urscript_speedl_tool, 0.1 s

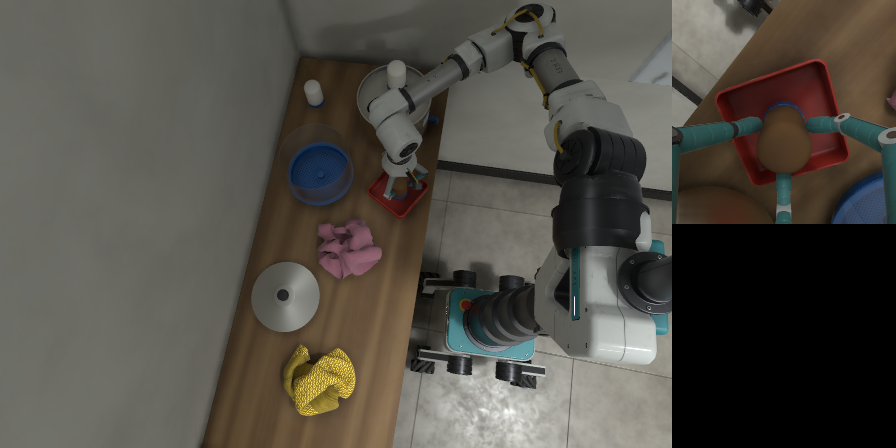R 26 1207 447, 0 100 0, -100 0 0, 50, tips 0 -31 199, 26 16 199, -28 16 199. Base. Camera 1276, -12 96 27, 99 12 0

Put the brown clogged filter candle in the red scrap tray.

speedl(in_tool([0.000, 0.000, 0.000, 0.00, 0.00, 0.00]), a=5)
rq_move(158)
set_thumb([0.000, -0.047, 0.000])
set_index([0.053, 0.022, 0.000])
set_middle([-0.044, 0.022, 0.000])
set_base([0.000, 0.000, 0.00])
